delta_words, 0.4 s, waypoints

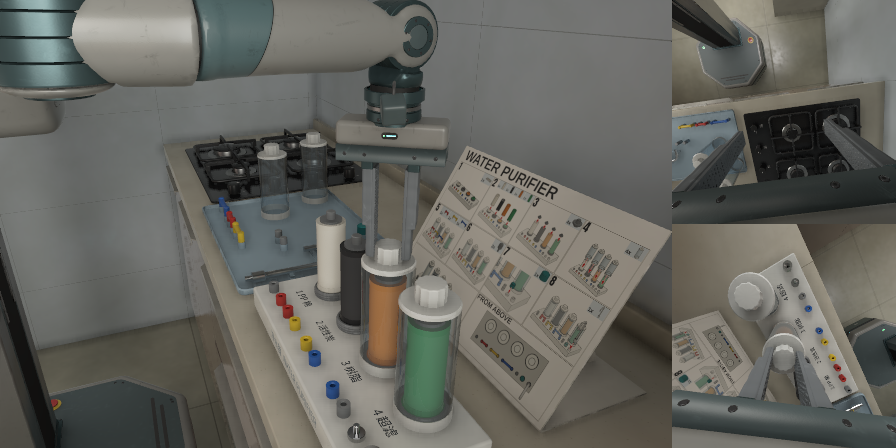R 66 302 608, 0 100 0, -97 0 26, 34. L -471 80 1528, 0 100 0, -38 0 93, 128. Base. Camera 532, 0 40 91, 100 1 0

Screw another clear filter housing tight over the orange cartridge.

R left 1 up 1 cw 25 close 34 L away 1 tipaway 0 B501500500
